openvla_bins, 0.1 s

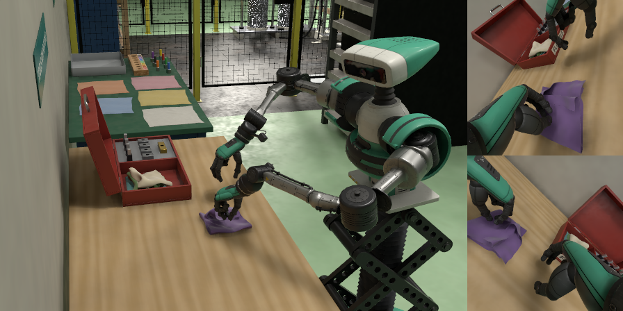R -21 73 1942, -3 91 41, -92 13 -36, 43, tips 15 18 124, 24 76 125, 6 76 125, -10 40 66, -21 39 59. L -17 194 1784, -7 89 44, 85 28 -44, 2, tips 15 -39 124, 24 -56 125, 6 -56 125, -10 -40 66, -21 -39 60. Base. Camera 951, 2 -91 -41

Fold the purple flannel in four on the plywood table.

128 128 128 128 128 128 116 128 128 128 128 128 128 128 128 128 128 128 128 128 128 128 127 132 130 128 125 126 9 128 128 128 128 128 128 128 128 128 128 128 128 128 128 128 128 128 128
